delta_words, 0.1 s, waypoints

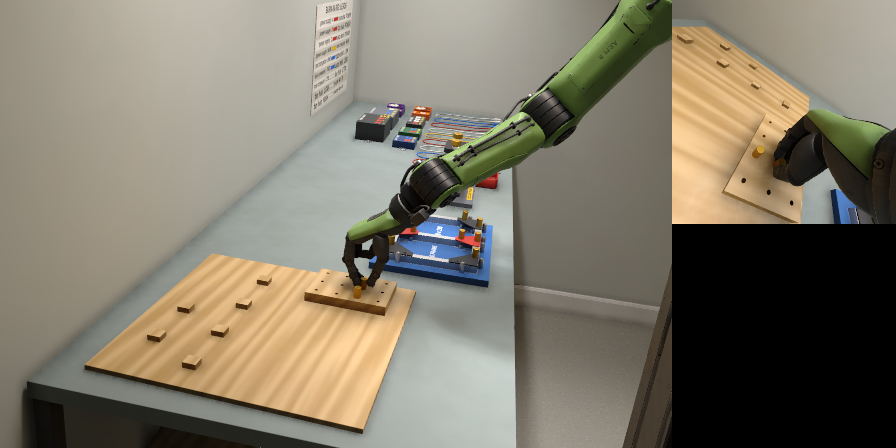R 88 543 1142, 0 100 0, -94 0 34, 7, tips 15 33 125, 24 56 126, 6 55 126, -10 40 66. Base. Camera 592, 3 36 93, 100 -7 0

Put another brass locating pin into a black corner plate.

R right 0 tipaway 0 close 7t501513497i498493498m500497498r500500497 B500500499
